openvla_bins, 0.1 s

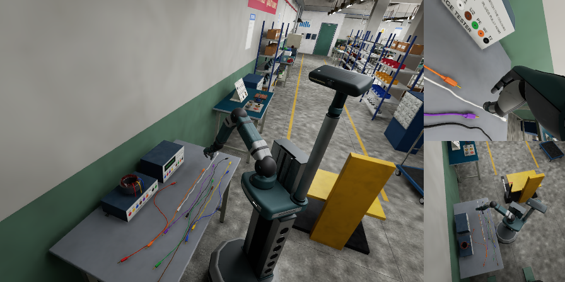R -24 139 1756, 12 70 70, -79 -36 50, 15, tips 15 26 125, 15 67 125, 6 43 74. Base. Camera 1108, 8 -86 -51

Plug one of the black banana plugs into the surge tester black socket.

144 121 142 127 135 132 38 128 128 128 128 128 128 128 128 128 128 128 128
